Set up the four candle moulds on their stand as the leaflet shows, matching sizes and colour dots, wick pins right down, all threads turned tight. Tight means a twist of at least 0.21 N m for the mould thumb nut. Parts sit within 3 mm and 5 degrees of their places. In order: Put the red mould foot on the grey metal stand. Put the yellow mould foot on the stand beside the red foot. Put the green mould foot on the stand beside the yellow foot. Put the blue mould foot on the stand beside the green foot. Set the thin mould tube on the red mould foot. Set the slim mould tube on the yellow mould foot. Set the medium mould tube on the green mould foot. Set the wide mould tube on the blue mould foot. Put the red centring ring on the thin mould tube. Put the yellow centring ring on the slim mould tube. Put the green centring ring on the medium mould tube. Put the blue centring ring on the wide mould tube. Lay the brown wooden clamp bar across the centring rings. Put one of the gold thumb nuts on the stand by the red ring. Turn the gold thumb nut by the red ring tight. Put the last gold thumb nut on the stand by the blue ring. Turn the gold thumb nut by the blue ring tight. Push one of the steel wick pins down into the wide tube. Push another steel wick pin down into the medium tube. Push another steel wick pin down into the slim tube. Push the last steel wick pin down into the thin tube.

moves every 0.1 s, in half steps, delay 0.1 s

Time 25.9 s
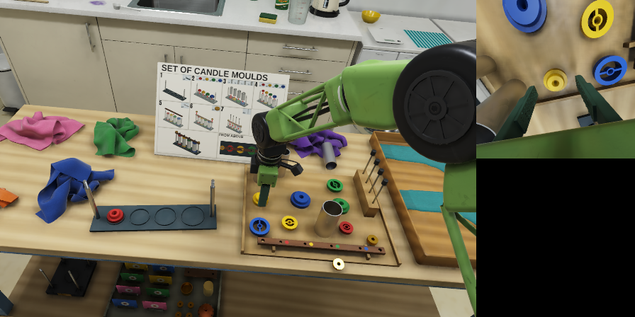C543 R532682405500600500496500400070e570543326

R500532500
R500522500
hold
R500504500
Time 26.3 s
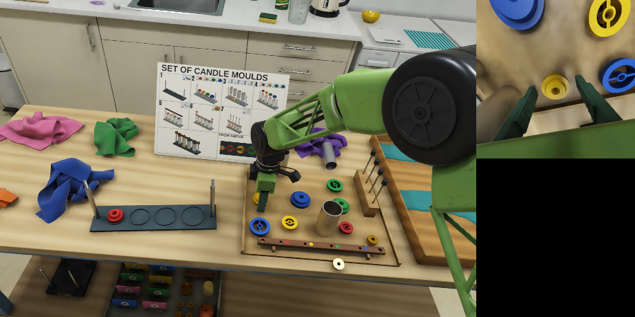C543 R532688405500600500496500400070e569546329

hold
hold
R500500500500500500466
hold
hold
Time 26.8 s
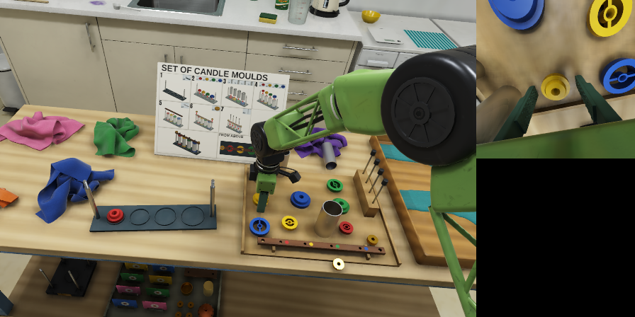C543 R532688405500600500496500400066e569547329

hold
hold
hold
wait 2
R500486500
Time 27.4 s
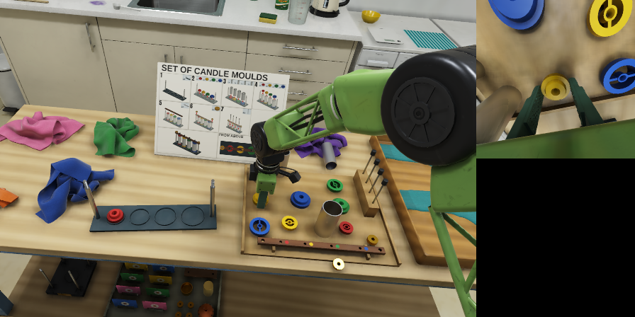C543 R532688405500600500496500400047e569547329

R500468500
R500442500
R497422500
R488404496
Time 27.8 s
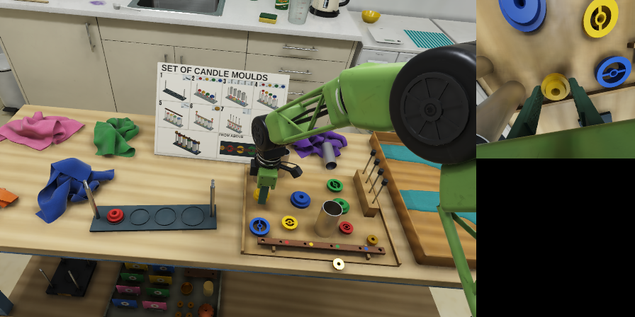C543 R532681405500600500496500400047e570543326

R478400493
R463404490
R448412489498502499500
R432428484
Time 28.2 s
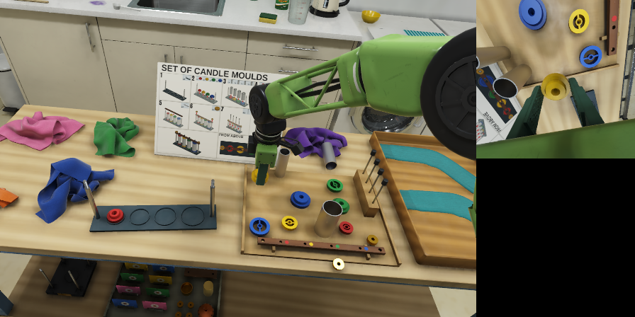C543 R527660404500600500496500400047e571534317

R417444480
R407460478500502500500
R402472474
R399486474
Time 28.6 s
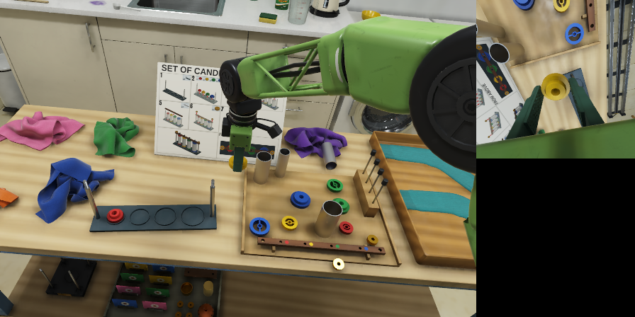C543 R510646400500600500495500400047e563533311

R398494476500502500500
R398498476
R396496475
R398502473500502503500
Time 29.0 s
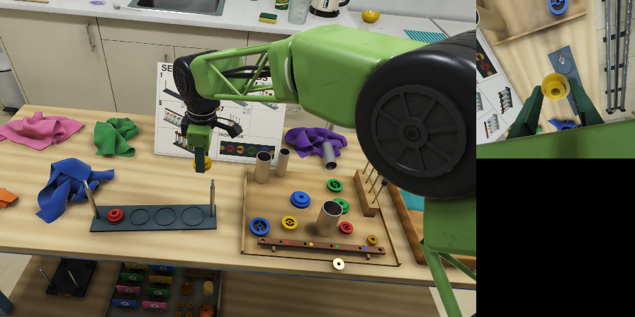C543 R487644394501600500494500400047e551538309

R399512474
R404526475500502500500
R407542478
R422564481
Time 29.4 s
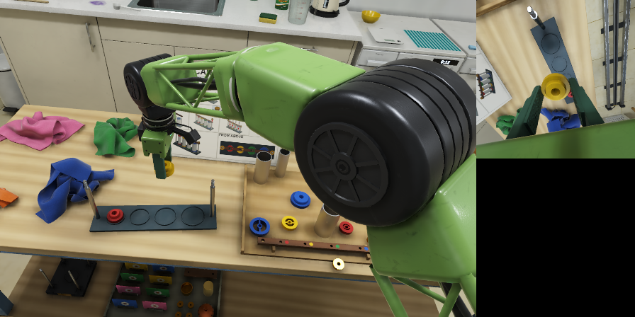C543 R464646389500600500492500400047e537546307

R436578485
R453590490500502503500
R469598492
R485596496
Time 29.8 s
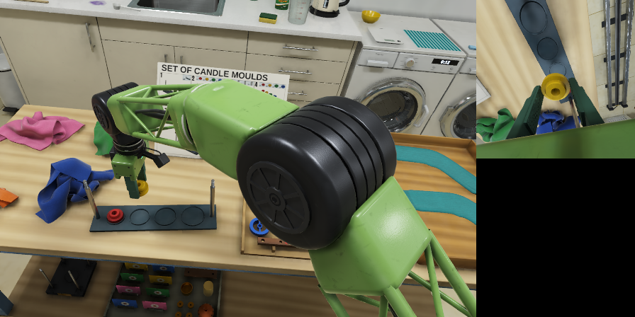C543 R449663385500600500491500400047e525558309

R494586498
R498562499
R500538500
R500516500
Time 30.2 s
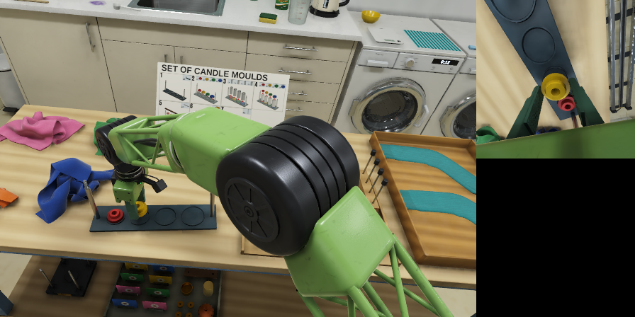C543 R447682385500600500491500400047e521566312

hold
R500500500
hold
hold
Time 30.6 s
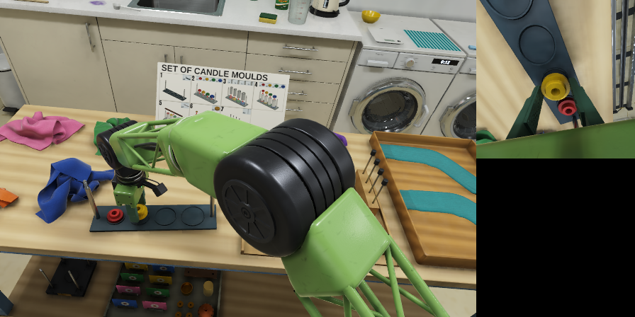C543 R447684385499600500491500400047e520567313

R502502501
R502508501
R500510500
R500510500
R500508500
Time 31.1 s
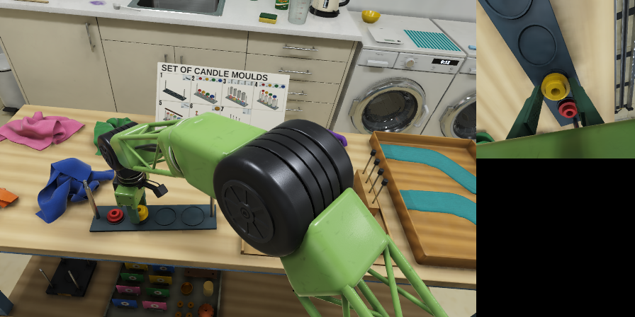C543 R447686385500600500491500400047e520568313

R500510500
R501508498
R501508498
R500504500
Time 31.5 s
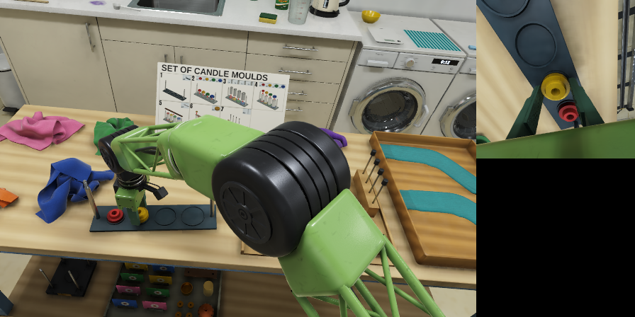C543 R448688385500600500491500400047e520569313

hold
hold
R500502500500500500513
hold
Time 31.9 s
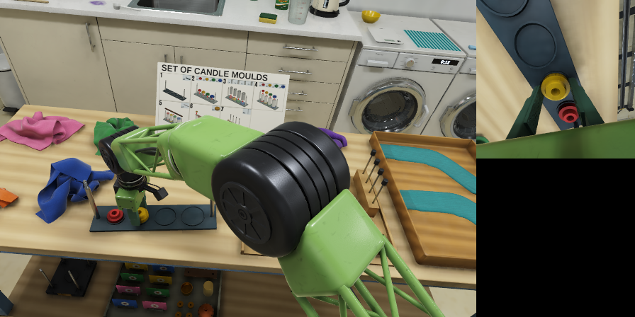C543 R448688385499600500491500400048e520569313

hold
hold
hold
hold
R500486500
